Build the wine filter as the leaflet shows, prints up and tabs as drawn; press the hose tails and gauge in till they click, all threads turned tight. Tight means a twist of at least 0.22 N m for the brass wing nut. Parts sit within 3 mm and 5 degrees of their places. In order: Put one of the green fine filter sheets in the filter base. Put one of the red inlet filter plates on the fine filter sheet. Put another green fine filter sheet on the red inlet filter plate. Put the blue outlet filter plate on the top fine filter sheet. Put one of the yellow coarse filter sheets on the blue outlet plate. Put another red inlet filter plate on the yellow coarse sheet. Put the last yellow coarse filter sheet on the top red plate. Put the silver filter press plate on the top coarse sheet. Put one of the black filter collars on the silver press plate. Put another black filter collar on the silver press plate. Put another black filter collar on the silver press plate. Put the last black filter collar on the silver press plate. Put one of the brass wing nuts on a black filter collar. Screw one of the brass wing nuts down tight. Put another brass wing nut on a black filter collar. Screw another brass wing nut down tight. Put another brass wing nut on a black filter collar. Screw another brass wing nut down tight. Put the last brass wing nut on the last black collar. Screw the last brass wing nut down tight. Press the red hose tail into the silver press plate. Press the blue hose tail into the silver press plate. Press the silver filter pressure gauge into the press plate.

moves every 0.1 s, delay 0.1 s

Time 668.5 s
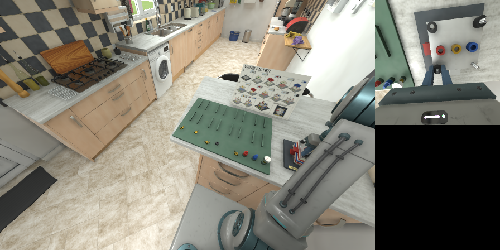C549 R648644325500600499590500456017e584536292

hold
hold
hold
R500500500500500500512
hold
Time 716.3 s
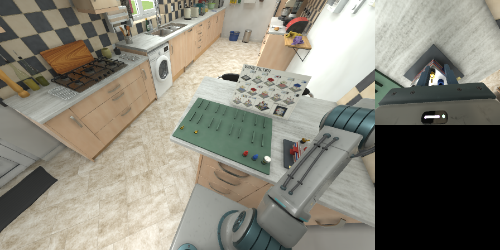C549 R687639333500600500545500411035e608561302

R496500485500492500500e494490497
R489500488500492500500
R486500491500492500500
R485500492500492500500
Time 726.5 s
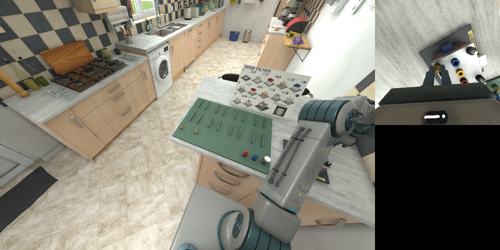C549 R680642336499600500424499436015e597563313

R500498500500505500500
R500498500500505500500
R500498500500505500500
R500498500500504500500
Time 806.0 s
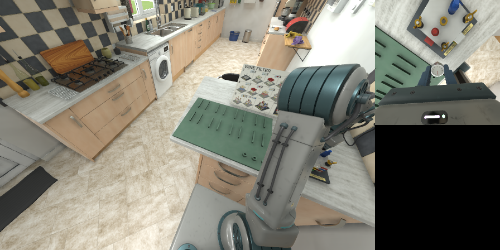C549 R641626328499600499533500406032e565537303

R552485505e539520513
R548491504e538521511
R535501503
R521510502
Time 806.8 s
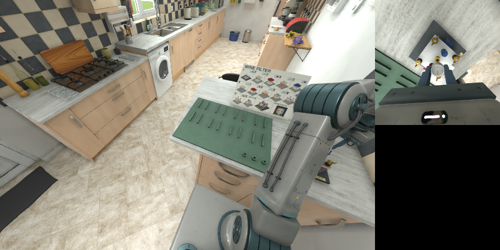C549 R665627330500600500533500406032e582548309

hold
hold
R500500500
R500502500
R500504500
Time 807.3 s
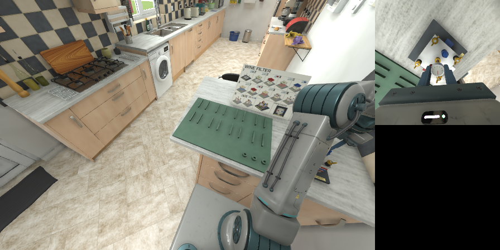C549 R664628330500600500533500406032e582548309

R500506500
R500506499
R499506499
R499506499
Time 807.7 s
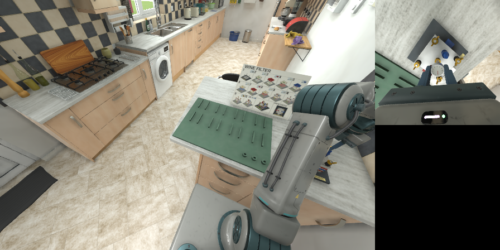C549 R664630330500600500533500406032e582549309

R500506500
R500506500
R500506500
R500506500
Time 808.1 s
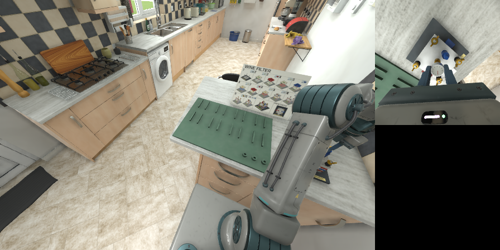C549 R664633330500600500533500406032e583549310

R500505500
R500506500
R500506500
R500506500
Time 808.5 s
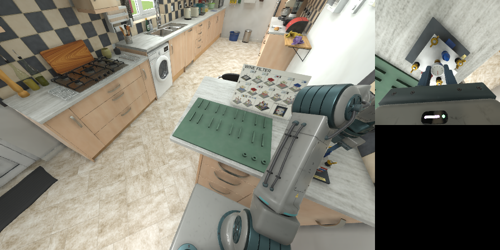C549 R664635330500600500533500406032e583550310

R500507500
R500509500
R500512500
R500513500
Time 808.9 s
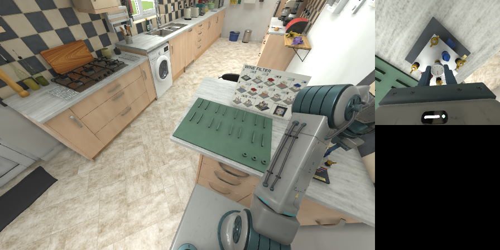C549 R665636330500600500533500406032e584550311

R500513500
hold
hold
hold
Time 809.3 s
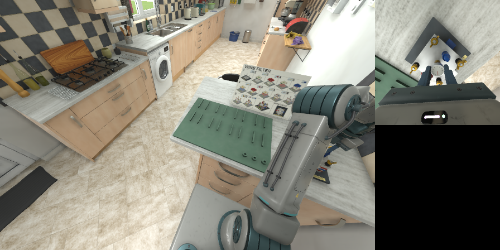C549 R665636330500600500533500406032e584550311

R500505500
R500498500
R500497500
hold
hold
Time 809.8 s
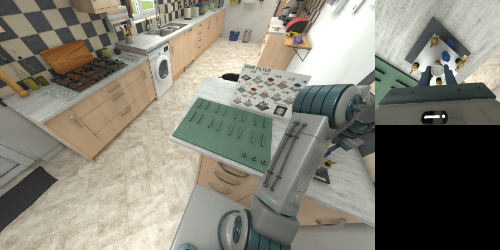C549 R664636330500600500533500406032e583550310

R500499500500500500500
hold
hold
hold
R500500500
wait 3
R500500500500500500512
hold
hold
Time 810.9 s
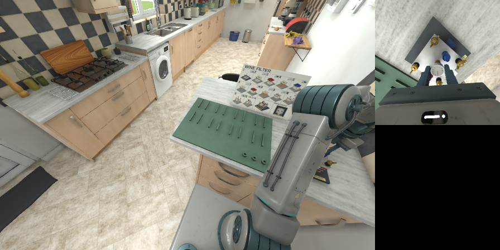C549 R664636330500600500533500406044e583550310

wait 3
R500488500
R499474499
R495462496
R488459491
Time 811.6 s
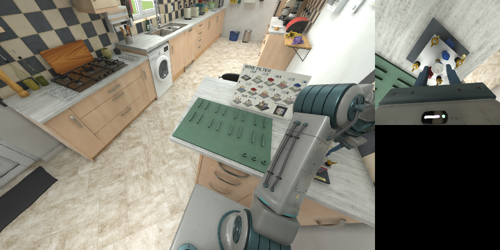C549 R664629330500600500533500406044e581546308

R476463484
R466470477
R460477472e464470472
R461481472
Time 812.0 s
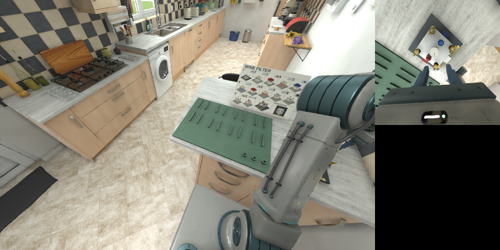C549 R654616323500600500533500406044e570535298

R469486477499501501500
R478490483
R489496491
R495499498
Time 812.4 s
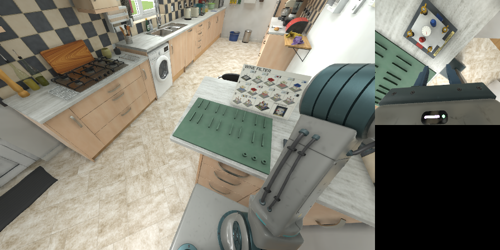C549 R642610314500600500532500405044e562528288

R499500500
hold
hold
hold
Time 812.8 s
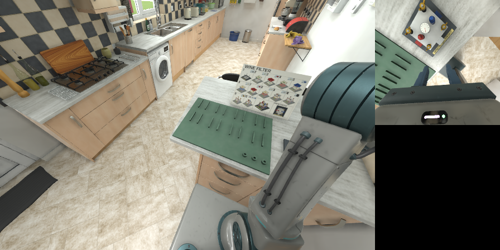C549 R642610314499600499532500405044e562528288

hold
hold
hold
hold
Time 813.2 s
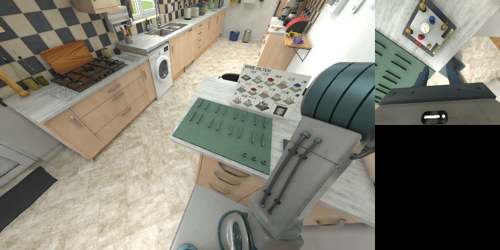C549 R642610314499600499532500405044e562528288

hold
hold
hold
hold
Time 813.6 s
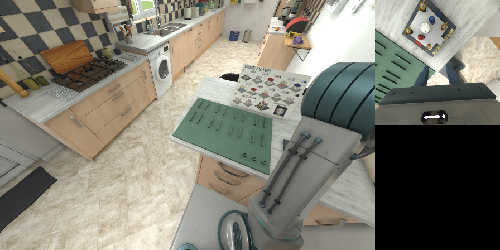C549 R642610314499600499532500405044e562528288

done
